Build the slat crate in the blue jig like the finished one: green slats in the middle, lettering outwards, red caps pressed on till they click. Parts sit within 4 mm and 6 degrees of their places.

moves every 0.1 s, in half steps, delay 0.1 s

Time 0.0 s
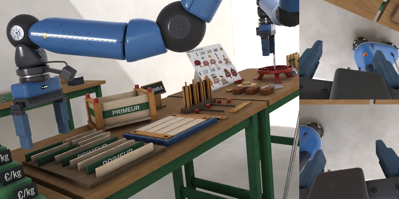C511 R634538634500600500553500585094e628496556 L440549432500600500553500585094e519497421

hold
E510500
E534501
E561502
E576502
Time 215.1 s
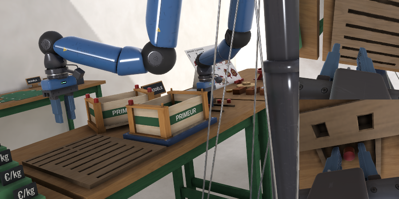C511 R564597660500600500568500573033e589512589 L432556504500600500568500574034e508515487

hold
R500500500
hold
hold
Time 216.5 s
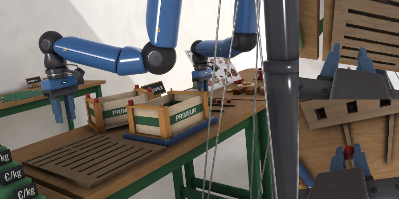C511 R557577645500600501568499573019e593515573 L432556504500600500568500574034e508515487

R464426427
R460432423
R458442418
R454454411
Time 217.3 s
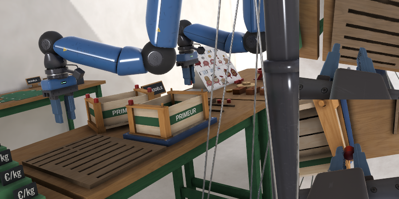C511 R537557607500600501568499573019e600517560 L432556504500600500568500574034e508515487

R450500401
R447500401
R447502401
R449502400
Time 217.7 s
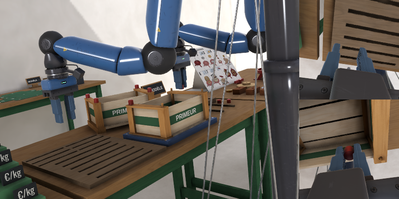C511 R526557585500600501568499573019e600517561 L432556504500600500568500574034e508515487

R449500400
R447500401
R447500401
R450500404
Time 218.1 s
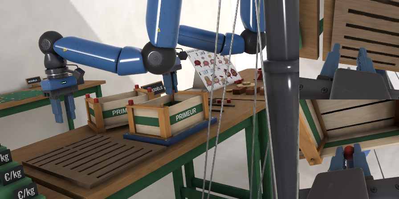C511 R515557563500600501568499573019e593516561 L432556504500600500568500574034e508515487

R454502411
R465506434
R477508458
R489506480
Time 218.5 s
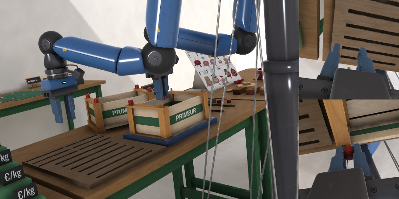C511 R507558548500600500568499573019e585515559 L432556504500600500568500574034e508515487

hold
hold
hold
R501506499
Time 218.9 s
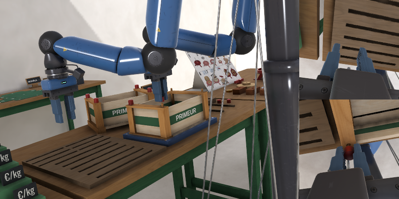C511 R507558548500600500568500573019e585515559 L432556504500600500568500574034e508515487

R501512499
R500514500
R501514501
R501514501
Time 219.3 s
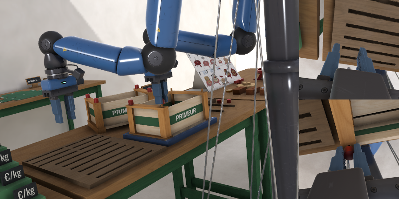C511 R507561548500600500568500573019e585515559 L432556504500600500568500574034e508515487

R500514500
R500514500
R500514500
R500520500
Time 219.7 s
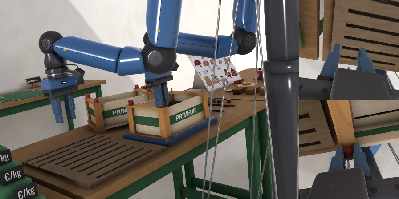C511 R507563548500600500568500573019e585515559 L432555504500600500568500574034e508515487

R500524500
R501524501
R501524501
hold
hold
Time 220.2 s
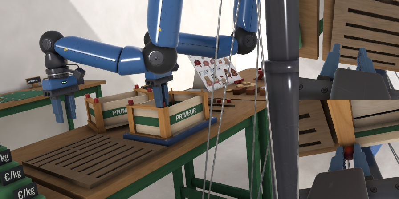C511 R507563547500600500568500573019e585515559 L433555504500600500568500574034e508515487

R501512501
R501502501500500500519
R500500500
hold
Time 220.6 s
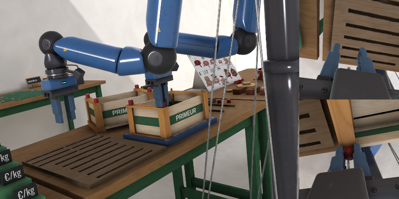C511 R507563548500600500568500573019e586516559 L432556504500600500568500574034e508515487

hold
hold
R500498500
hold
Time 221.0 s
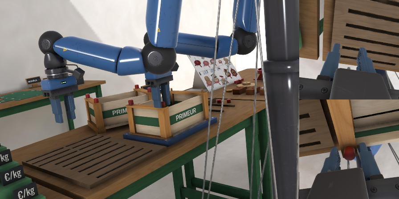C511 R507563548500600500568500573038e586516559 L432555504500600500568500574034e508515487

hold
hold
R500496500 L500498500
R501492499e500492500 L500490500e500492500
R501488499e500488500 L500486500e500488500
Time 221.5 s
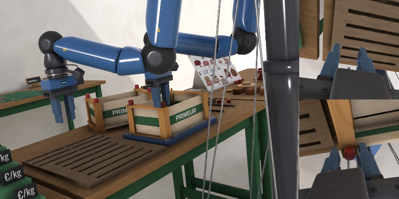C511 R507562548500600500568500573038e586515559 L432555504500600500568500574034e508514487

Re500492500 Le501492499
hold
hold
hold
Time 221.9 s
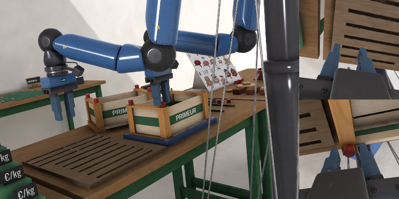C511 R507561547500600500568500573038e586514559 L432554504500600500568500574034e508513487

R501476501
R503456509
R515468541
R526488577
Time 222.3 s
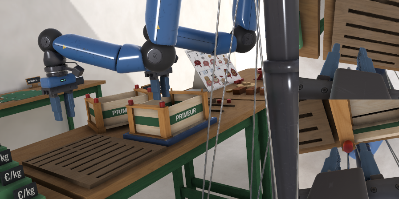C511 R508555549499600500568500574038e585514559 L432554504500600500568500574034e508513487

R534498594
R537500600
R537502600
R534502600501500499500
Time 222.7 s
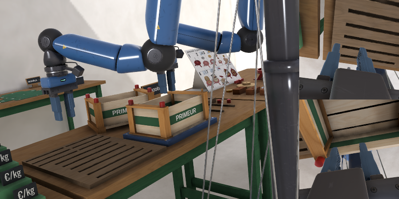C511 R516555573499600499568501573038e593515562 L432554504500600500568500574034e508513487

R534500600
R534500600
R537500600
R538500601
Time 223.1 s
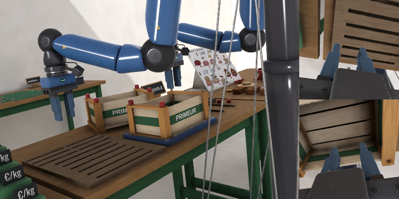C511 R524555595500600499568501573038e595515563 L432554504500600500568500574034e508513487

R541500599
R544502596
R550508593
R556516591
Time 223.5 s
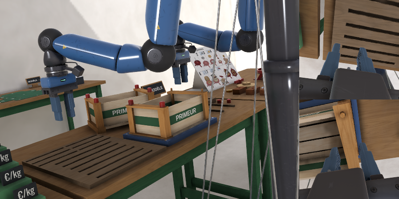C511 R534556616500600499568501573038e593515566 L432554504500600500568500574034e508513487

R557524586
R560530584
R562534582
R559536582
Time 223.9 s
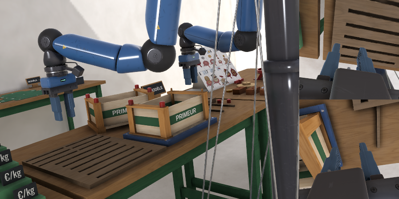C511 R547562635500600499568501573038e593514570 L432554504500600500568500574034e508513487

R559534582
R560534581
R560534581
R559534582
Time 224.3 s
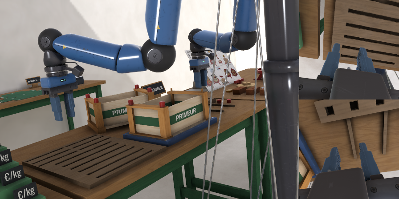C511 R560570653500600500568501574038e591513579 L432554504500600500568500574034e508513487

R560534584
R560532581
R556532576
R551530571
